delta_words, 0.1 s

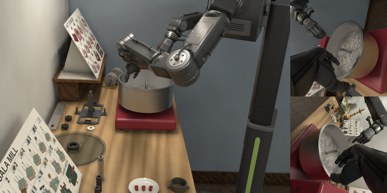R 98 552 1665, -37 93 7, -27 -3 -96, 24, tips 12 21 104, 18 58 105, 3 58 105, -10 58 102, -23 60 91. L -34 552 1436, -27 95 14, -52 -2 -85, 33, tips 13 -8 105, 13 -69 105, 5 -37 63, -8 -34 55, -18 -32 50. Base. Camera 795, 2 40 91, 100 -5 0

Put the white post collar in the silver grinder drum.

R right 0 close 1t500500500i500501500m500500500r500500500l500500500 L left 10 away 2 ccw 12 tipright 3 close 9t501490499i500510499m500500499r500500499l501500499 B500500500
